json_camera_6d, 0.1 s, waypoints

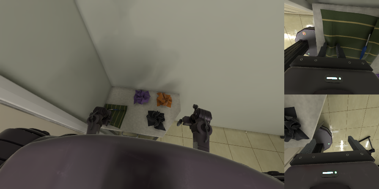R 319 225 679, 0 54 84, 99 13 -8, 110. L -269 227 786, 0 55 84, 17 -83 54, 30. Base. Head 9 57. Camera 1597, 0 -54 -84
{"right": {"position": [0.319, 0.225, 0.679], "rotation": [0.152, -0.830, 0.536, 0.988, 0.128, -0.082], "gripper": 0.110}, "left": {"position": [-0.269, 0.227, 0.786], "rotation": [-0.985, -0.141, 0.096, 0.171, -0.826, 0.537], "gripper": 0.030}, "base": [0.000, 0.000, 0.000], "head": [0.152, 0.998]}

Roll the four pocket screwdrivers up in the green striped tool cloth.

{"right": {"position": [0.318, 0.224, 0.679], "rotation": [0.152, -0.831, 0.535, 0.988, 0.128, -0.082], "gripper": 0.110}, "left": {"position": [-0.268, 0.224, 0.790], "rotation": [-0.985, -0.145, 0.091, 0.171, -0.828, 0.534], "gripper": 0.019}, "base": [0.000, 0.000, 0.000], "head": [0.163, 0.988]}
